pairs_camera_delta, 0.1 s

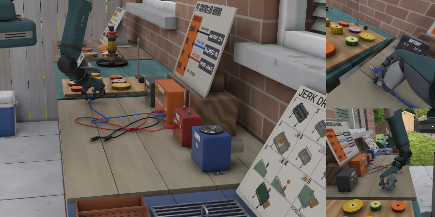R -286 -35 2026, -11 78 62, 91 -16 37, 0, tips 19 35 106, 19 55 108, 6 44 64. Base. Camera 514, 1 -96 -26

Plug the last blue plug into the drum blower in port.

position x=+10 y=-24 z=-28 rotation rx=-0.3 ry=+3.1 rz=+2.0 thumb thumb_x=+0 thumb_y=+9 thumb_z=-5 index index_x=+2 index_y=-10 index_z=-6 middle middle_x=+0 middle_y=+1 middle_z=-1 | base forward=+0 left=+0 turn_left=+0.0
